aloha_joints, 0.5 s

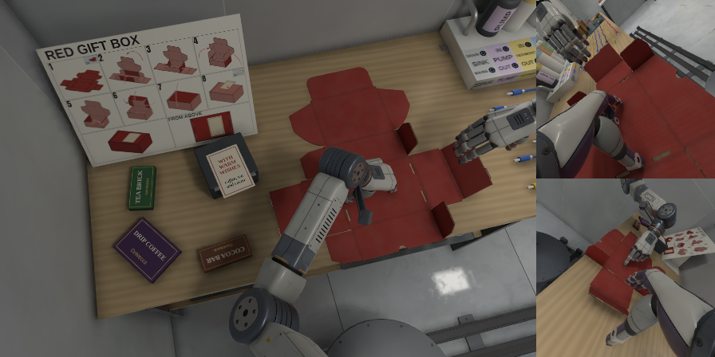R joints 50 51 -53 90 100 -76 -64, 517 -232 105, 0 0 -100, -2 100 0, 96, tips 16 -12 123, 21 105 124, 4 106 126, -13 107 121, -28 102 104. L joints 38 22 -49 87 68 -72 -47, 506 23 12, 1 1 -100, -2 100 1, 73, tips 15 13 121, 15 -107 123, 6 -43 74, -10 -40 66, -21 -39 60. Torso joints 677. Base. Camera 251 338 921, 36 -9 -93, -23 -97 0
[0.670, 0.377, -0.859, 1.517, 1.183, -1.265, -0.826, 0.77, 0.015, 0.013, 0.121, 0.015, -0.107, 0.123, 0.006, -0.043, 0.074, -0.010, -0.040, 0.066, -0.021, -0.039, 0.060, 0.877, 0.898, -0.919, 1.572, 1.738, -1.334, -1.122, 1.00, 0.016, -0.012, 0.123, 0.021, 0.105, 0.124, 0.004, 0.106, 0.126, -0.013, 0.107, 0.121, -0.028, 0.102, 0.104, 0.677, 0.000, 0.000, 0.000]

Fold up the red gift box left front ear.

[0.683, 0.432, -0.826, 1.648, 1.218, -1.333, -0.745, 0.45, 0.015, -0.012, 0.112, 0.015, -0.090, 0.123, 0.007, -0.043, 0.074, -0.010, -0.040, 0.066, -0.021, -0.039, 0.060, 0.877, 0.899, -0.920, 1.585, 1.734, -1.331, -1.111, 1.00, 0.015, -0.008, 0.124, 0.021, 0.101, 0.125, 0.004, 0.103, 0.126, -0.013, 0.103, 0.121, -0.028, 0.102, 0.104, 0.677, 0.000, 0.000, 0.000]
